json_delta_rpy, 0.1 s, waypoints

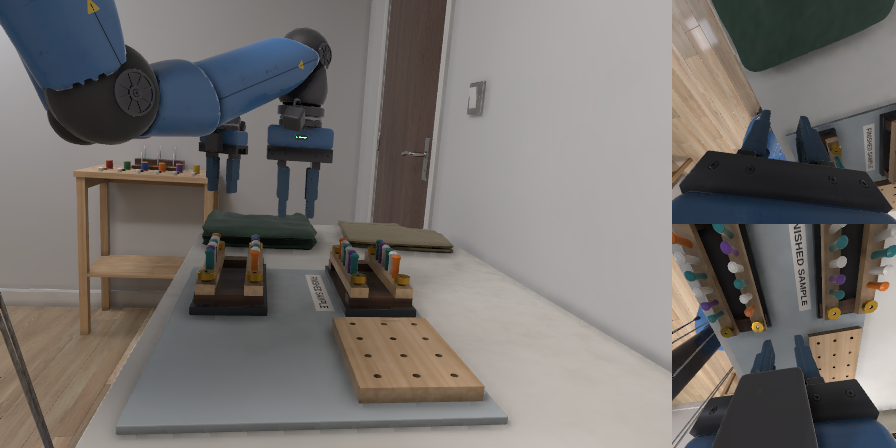R 492 44 953, 0 0 -100, 96 -28 0, 31. L 464 431 938, 0 0 -100, 68 -73 0, 38. Base. Camera 232 -641 1067, 43 89 -18, 90 -42 7

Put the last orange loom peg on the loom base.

{"done": true}
